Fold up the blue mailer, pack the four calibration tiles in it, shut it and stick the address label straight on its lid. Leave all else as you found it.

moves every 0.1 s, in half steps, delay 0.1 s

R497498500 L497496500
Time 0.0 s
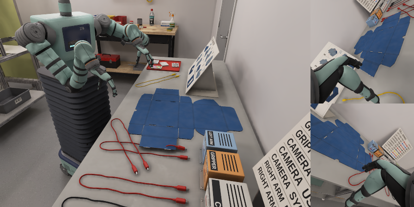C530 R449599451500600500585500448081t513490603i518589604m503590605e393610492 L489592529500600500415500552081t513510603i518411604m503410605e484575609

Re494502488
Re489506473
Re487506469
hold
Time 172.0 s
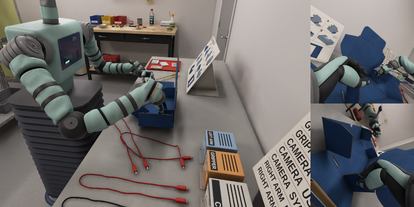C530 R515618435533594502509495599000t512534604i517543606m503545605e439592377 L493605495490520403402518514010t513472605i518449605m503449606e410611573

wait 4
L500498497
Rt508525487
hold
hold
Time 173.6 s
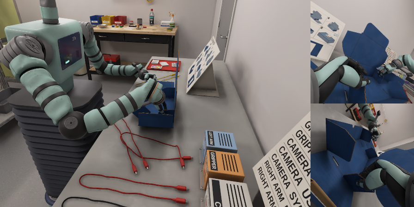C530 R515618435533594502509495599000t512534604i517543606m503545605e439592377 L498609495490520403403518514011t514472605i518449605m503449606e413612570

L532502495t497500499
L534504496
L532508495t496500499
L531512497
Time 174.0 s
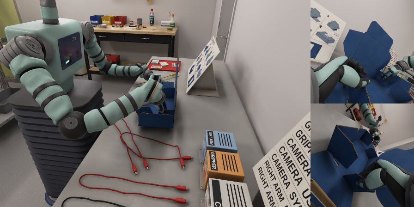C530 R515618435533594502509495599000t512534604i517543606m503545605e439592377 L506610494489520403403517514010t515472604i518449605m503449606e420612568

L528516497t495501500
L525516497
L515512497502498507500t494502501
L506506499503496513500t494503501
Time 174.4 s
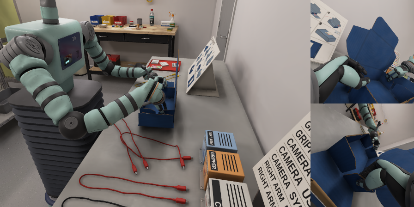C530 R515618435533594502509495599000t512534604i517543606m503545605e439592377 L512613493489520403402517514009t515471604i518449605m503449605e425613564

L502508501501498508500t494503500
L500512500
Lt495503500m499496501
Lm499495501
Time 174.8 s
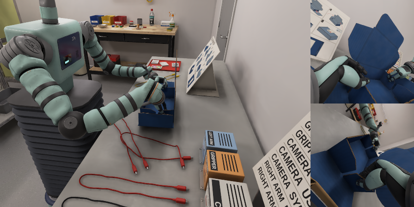C530 R515618435533594502509495599000t512534604i517543606m503545605e439592377 L512613493490520403402512513007t513470604i518449605m504453604e426612566

Rt508525487i498480490 Lm499494501
Lt494505501
Rt506519491i499484493m501495498 Lm498492502
Rt502507498i499495498m500498500 Lt494506501m498492503
Rt500499500i500501500m500501500 Lm498491503
Rt500499500i501501500 Lt494506500
Rt500498500i500502500m500502500 Lm498491503
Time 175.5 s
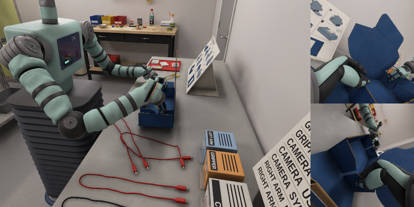C530 R515618435533594502509495599001t512532604i517545606m503546605e439592377 L512613493490521403402512513008t513471605i518449605m504452604e427612566

Rt500498500m500502500 Lt494506500m497490503
Rt501495500i500507499m500506500 Lt494507500
Rt501490500i500511499m500509500
Rt500492500 Lm497490502
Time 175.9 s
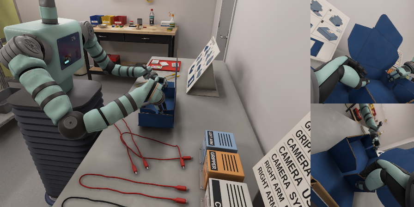C530 R515619435533595502509495599008t512529604i517549605m503550605e439592377 L512613493490521403402513513009t513471604i518449605m504450605e427612566

Rt500495500
Rt500498500 Lt493507501
hold
R503494500503504500500t500497500i501502500m500503500
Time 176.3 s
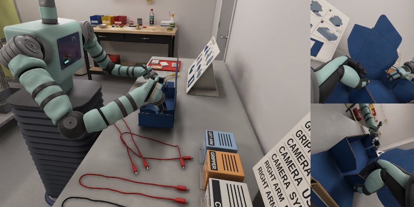C530 R515618435533595502509495599022t513523604i517557605m503556605e439592377 L512613493490521403402513513010t513472604i518449605m504449605e427612566

R503470500519520502500t500492500i501507500m500508500e484512495
R501444498536538503500t500487500i500512500m500513500e472518490
R499432494543546504500e464522487
R499432492546546504500 Lm497491503
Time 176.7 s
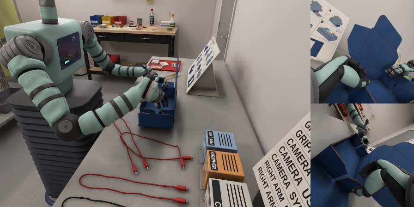C530 R515610435533594513528478593040t513514604i518566605m503566605e436595376 L512613493490521403402513513011t513473605i518449605m504449605e427612566

R495444481546548504500
R489458468546548504500 Lt493506500
R484472453546548504500
R478482444546548504500e418548509
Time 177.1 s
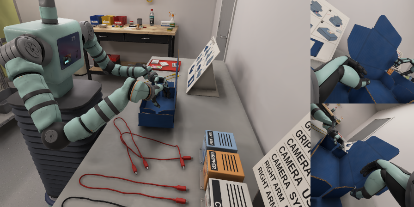C530 R512599430538587531558451565048t513509604i517569605m503570605e426601374 L512613493490521403402513513011t513472605i518449605m503448606e427612566

R475488439546548504500e416552522
R475492436546548504500e417548533 Lm497492501
R473494437545548505500e422546545
R475500442543546504500e431542557 Lm497493501
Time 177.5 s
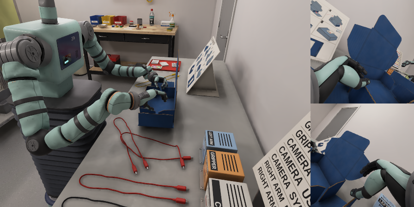C530 R507596417549575544576438521048t513509604i517569605m503570605e408611377 L512613493490521403402513513011t513472604i518449605m503449606e427611566

R480524451536540503500
R486552466529532503500 Lt492506500
R494584488516518503500
R501604506504506501500
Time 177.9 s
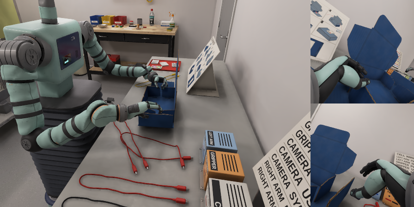C530 R502603408560564548578439485048t513509604i517569605m503570605e394619390 L512613493490521403402513513011t513472604i518449605m503449605e427611566

R504590511
R504562508e485504509
R503534505e494502508 Lm498493502
R503512503
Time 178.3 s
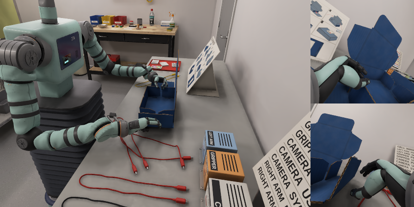C530 R503620410560564547578439483048t513509604i517569605m503570605e388620393 L512613493490521403402513513010t513472604i518449605m503449605e427611566

hold
R503500500 Lt492507501
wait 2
Lt492506500
hold
R506500502 Lm498494502
hold
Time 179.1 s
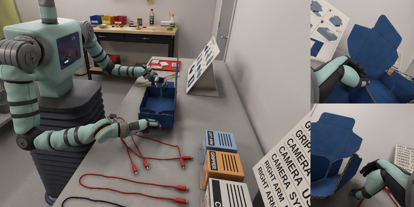C530 R502621410560564547578439484048t513509604i517569605m503570605e387620393 L512613493490521403402513513011t513473605i518449605m503449605e427611566

Lt492506499
hold
hold
hold
R505502517500502500500 Lm498493501
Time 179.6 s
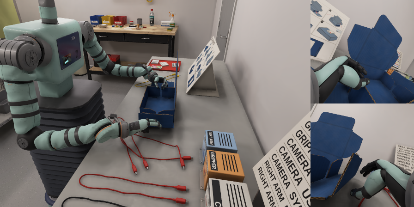C530 R503621410560564547578439484048t513509604i517569605m503570605e388620393 L512613493490521403402513513010t513471604i518449605m503449606e427611566

R506502533500504500500e501510537 Lt492508501
R506498533497506497500e501508531
R504490527495504493500e499504517
R505482522492498491500
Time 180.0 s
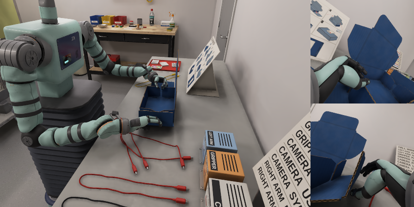C530 R504621416563564544576438482048t513509604i517569605m503570605e388621398 L512613493490521403402513513010t513472604i518449605m503450605e427611566

R508476519488490490500
R509472520485480490500
R508470525483474492500
R510472529482468493500 Lt493507500
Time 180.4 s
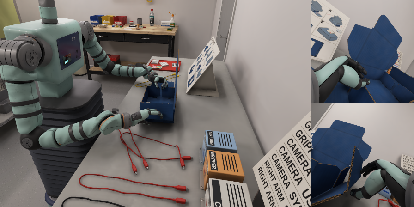C530 R505615420563563545572431496048t513509604i517570605m503570605e390620394 L512613493490521403402513513010t512472604i518449605m503449605e427611566

R511476532479462494500
R514482534479454494500e567434392
R516486534481448495500e579422405
R519490533480444496500e587432439
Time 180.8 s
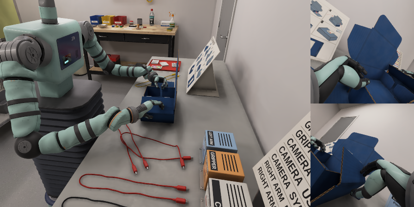C530 R506611428552568552565429528048t513509604i517570605m503570605e401611374 L512613493490521403402513513010t513472604i518449605m503449605e427611566

R521492535477442500500i501500501 Lm498492502
R520494536476444501500
R518496535475450503500
R517500527478460502500 Lm498492503
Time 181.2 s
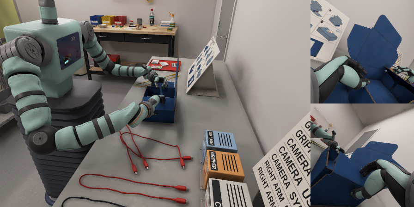C530 R509610435530577557545437563049t513509604i518570606m503570605e419599367 L512613493490521403402513513010t513472604i518449605m504449605e427611566

R513504516480468502500 Lt493508501
R508504509489482501500
R505500504496494502500i500500499
R503498500499498502500
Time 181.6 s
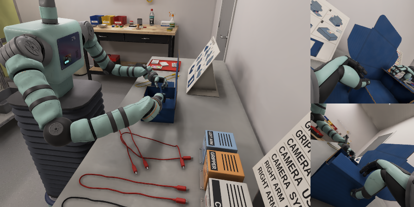C530 R511611439518583552532445577049t513508604i518570606m503570605e431593370 L512613493490521403402513513012t513473605i518449605m504449606e427611566

R503500500 Lm498493501
Rm501500500
hold
Lt493506500
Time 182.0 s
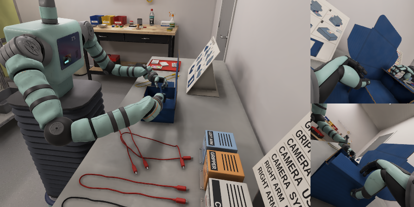C530 R511611438518584552532445577049t513508604i518570605m504570605e432593370 L512613493490521403402513513011t513473605i518449605m504449605e427611566

Lm497493502
R500500503
Rm500499500 Lt492506500
hold
Rt501501501
hold
Rm499499500
R503504505492496501500
R507514508475488503500t501503500i499497501m500498500
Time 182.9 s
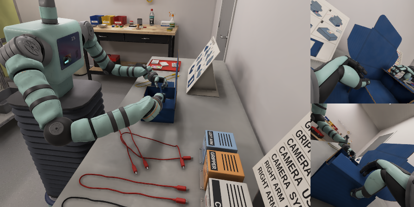C530 R511611438518584552532445577049t512508605i518570605m504570605e432593370 L512613493490521403402513513011t513473605i518449605m503449605e427611566

R508522512462484508500t500506499i499495500
R509524515456488513500
R510524510461490510500t500506499i500495499m500496499 Lm498493501
R510520503481490505500t500506500i500496500m500496500
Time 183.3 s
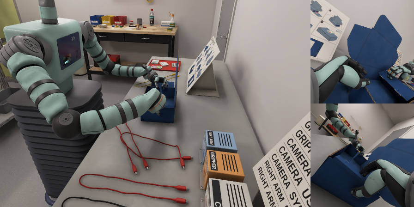C530 R511616440509595531526468591043t513512604i517566605m504569605e440585371 L512613493490521403402513513011t513473605i518449605m503449605e427611566

R508518499t500506500i500496500m500496500
R505516497500498500500t500506499m500497500
R504516495t500508499i500496500m500497500
R503516497t501508499i500495500m500496500 Lm498492502
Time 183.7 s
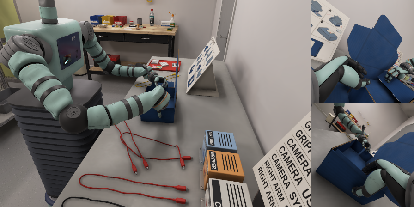C530 R512620439505597523522476595036t513515604i517562605m504564605e444583373 L512613493490521403402513513011t513473605i518449605m503450605e427611566

R503514497t501508499i500494499m500496499
R503512497t501509499i500493499m500495499
R501512496t501510498i500493498m500495499
R501512496t501510498i500494499 Lm497492503
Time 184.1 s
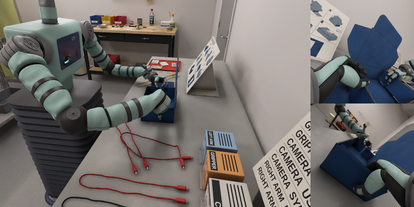C530 R512623438506597523522476595024t513521604i517557604m504559604e443585374 L512613493490521403402513513011t513473605i518449605m504450605e427611566

R501510496t501510498i500494499m500496500
R501510496t500509498i500493499m500496500 Lm497492503
R501510496t500509498i500492498m500495499
R501510496t501510498i500490498m500494499
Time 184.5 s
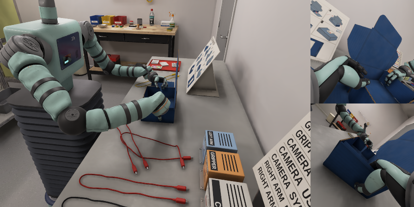C530 R512624437506597523522476595016t513527603i518554604m504557604e442585374 L512613493490521403402513513011t512473605i518449605m503449606e427611566

R501510496t501510497i500490497m500493498 Lm498493501
R503510497t501510497i499489497m500493498
R503510497t501511497i499488497m500493498
R501510498t501511497i499488496m500493498
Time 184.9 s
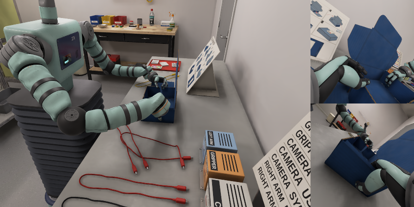C530 R512625436506597523522476595010t513530602i518552604m503554604e442586373 L512613493490521403402513513011t512473605i518449605m503449606e427611566

R503512500t501512496i500488495m500492497
Rt501513496i500487495m500492497
R502516501t501514495
R502522501
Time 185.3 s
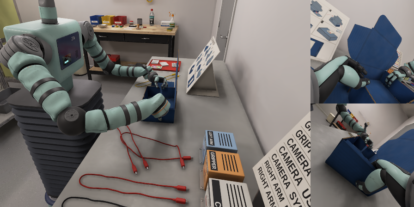C530 R512625436506597523522476595006t514532602i518549603m503551603e442586373 L512613493490521403402513513011t512472605i518449605m503449605e427611566

R502528501t501515494i498488495m501493497 Lm498493501
R502530501
R503528503t503518492m501494498
Lt493508500m498494502
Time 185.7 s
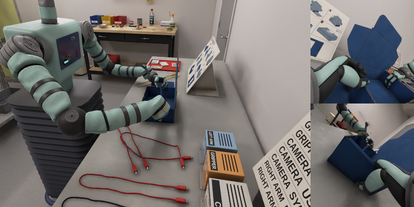C530 R512627436506597523522476594004t512533601i517548604m504551603e442587374 L512613493490521403402513513010t512472604i518449605m503448605e427611566

Lt493509500
Lm498495502
Lt493510501
Lt493511501m498496501
hold
R503528503t503513495i501490496m500495499 Lt493511501
R502536501t503510496i501492497m500496499 Lm498496501
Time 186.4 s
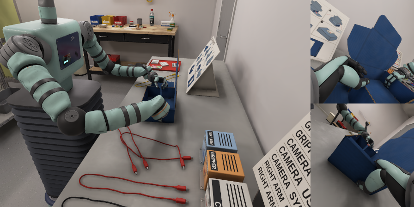C530 R512627436506597523522476595004t512533601i516548604m504551603e442587374 L512613493490521403402513513010t512471604i518449605m503448606e427611566

R500540500t502508498i500493498m500497500
Rt502507498i499494498m500498499 Lt493511501m499497501
Rt502506499i499495499
R501534498t502506499
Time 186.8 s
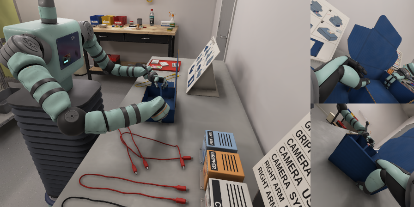C530 R512628436506597523522476594005t511532602i517548604m504551604e442587374 L512613493490521403402513513011t513472604i518449605m503448606e427611566

Rt502505499i500496499m500499500 Lm499497501
hold
Lt491510500
R501530498497498500500t503513495i500491496m500496498 L503508497t491512500i500498500m499495500
R502524501492500504500t504523489i499485493m500492497 L501496496t491513500m499494500
R502522501490500502500i499484492 L501480496i500498500
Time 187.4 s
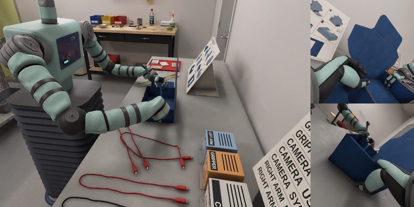C530 R512628436506597522522477595005t512532602i517548604m504550604e442587374 L512612493490521403402512513012t512473604i518448605m503448605e427611566

R501522498494500501500t505524488i500483492m500491496 L501464498t494511500
Rt505524488m500491496 L503458515504504488500t498512499i500494500m500497500
L508466545512514466500t505503500i500491500m501495500
L511476560517522450500t507498500
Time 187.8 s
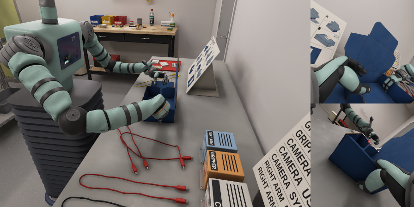C530 R512628436505598519522480595004t512533602i517548604m504550604e442586374 L512605496488525404403518516032t506487604i518444605m503442606e428609569

L510486557520524447500t506495500i500496500
R500522500 L509494556520524447500
L509498556521524445500
L509500559521524445500
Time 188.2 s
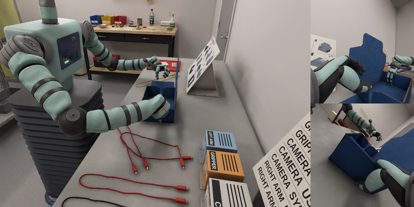C530 R512628436506598519522480595004t512533602i518548604m504550604e442586374 L514603509486544411422550537033t512484604i518439605m503438606e432607570

L508500560521524445500
L509500562522524444500
L509502562521524445500
L508502560521524445500
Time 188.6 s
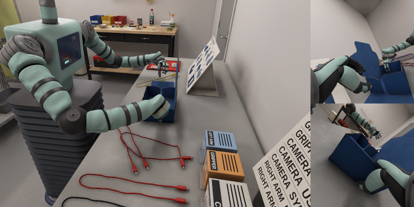C530 R512628436506598519522480595004t512533602i518548604m504550604e442586374 L516604523494562421457569558032t512483604i518439605m504438606e438602572

L506504553522524444500
L504514547520522452500
L504532537516516464500
L505542522510510478500
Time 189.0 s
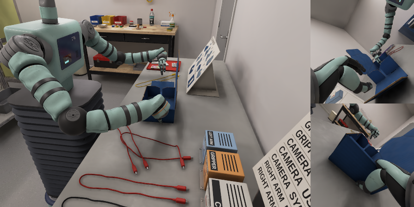C530 R512628436506598519522480595004t512533602i518548604m504550604e442586374 L517607535508572431495570572032t512483604i518439605m504438606e444597574

L503542505
L500530497
L500516497
hold
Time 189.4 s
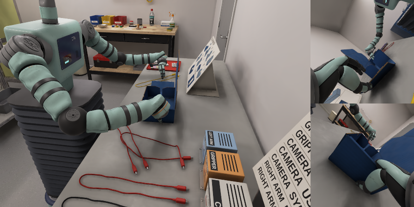C530 R512628436506598519522480595004t512533602i518548604m504550604e442586374 L517615536511573433502568574032t512483604i518439605m504438606e445598572

hold
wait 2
L503500500
L506500499
hold
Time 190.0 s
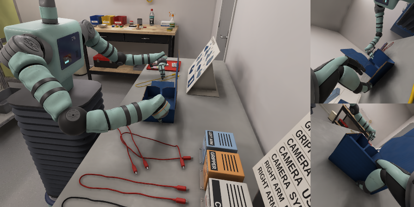C530 R512628436506598519522480595004t512533602i518548604m504550604e442586374 L517615536511573433502567574032t512483604i518439605m504438606e445598572

hold
hold
L499514482t500499500i500501500m500501500
L499528463t501491499i500506499m500504499
L498528458t500498500i500502500m500503500
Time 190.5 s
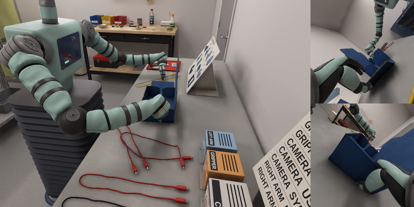C530 R512628436506598519522480595004t512533602i518548604m504550604e442586374 L517617535511573433502567574032t512483604i518439605m504438606e445598571

L498522465t500496500i500504500m500504500
L498514478t501490498i500507499m500504499
L500506490t500500501i500501500m500502500
Lt500498500i500504500m500505500
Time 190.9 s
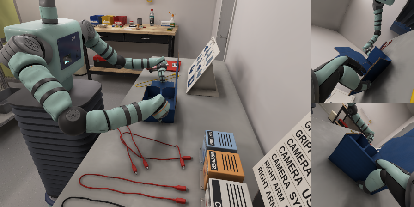C530 R512628436506598519522480595004t512533602i518548604m504550604e442586374 L517622528511573433502567574021t513477604i518444605m504443605e444602567

Lt499499501i500503501
Lm500505500
Lt500496500i500505500m500505500
Lt500496500i500506500m500505500
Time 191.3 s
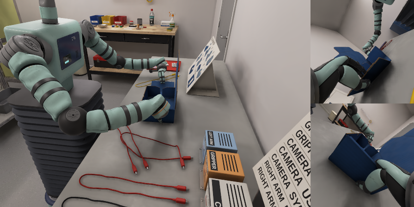C530 R512628436506598519522480595004t512533602i518548604m504550604e442586374 L517622527511573433502567574014t513474604i518448606m504448605e444602567

Lt500496500i500506500m500505500
Lt500496500i500506500m500505500
Lt500496500i500505500m500505500
Lt500495500m500505500
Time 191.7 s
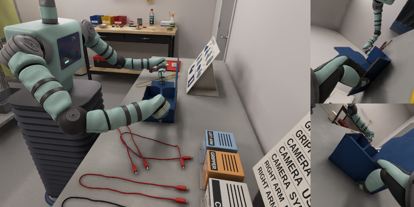C530 R512628436506598519522480595004t512533602i518548604m504550604e442586374 L517622527511573433502567574003t513470605i518455606m504454605e444602567

Lt501487496i499510496m500504498
Lt503474487i498517491m500507495
L503498497503500500500t505465478i497522486m501510492
L502490488514500498500m501510494
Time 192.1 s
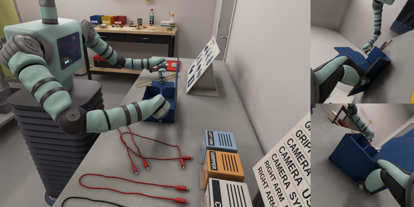C530 R512628436506598519522480595004t512533602i518548604m504550604e442586374 L517622527511573433502567574000t513468605i518458605m503457605e444602567

L501482480528500500500t505465479i497524486m502512494
L500476472542502503500t505466480
L500476464552504506500
L500480456558506508500
